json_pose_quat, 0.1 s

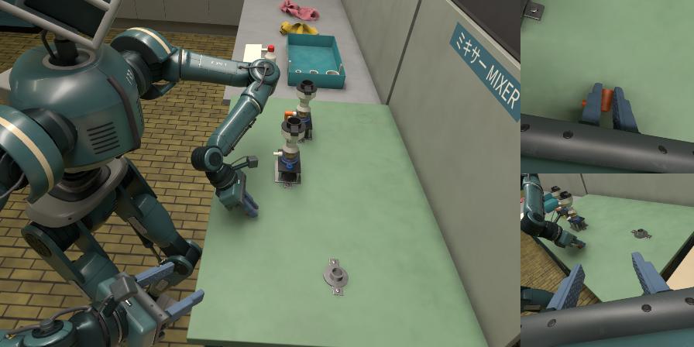R 426 -266 215, 33 88 -34, 94 -35 -1, 66. L 413 109 21, 54 19 -82, 34 -94 0, 15. Base. Camera 648 -553 775, -24 71 -66, 93 36 5
{"right": {"position": [0.426, -0.266, 0.215], "rotation": [0.331, -0.673, -0.465, -0.470], "gripper": 0.066}, "left": {"position": [0.413, 0.109, 0.021], "rotation": [0.051, -0.940, -0.162, -0.296], "gripper": 0.015}, "base": [0.000, 0.000, 0.000]}

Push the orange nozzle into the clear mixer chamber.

{"left": {"position": [0.412, 0.109, 0.032], "gripper": 0.000}}
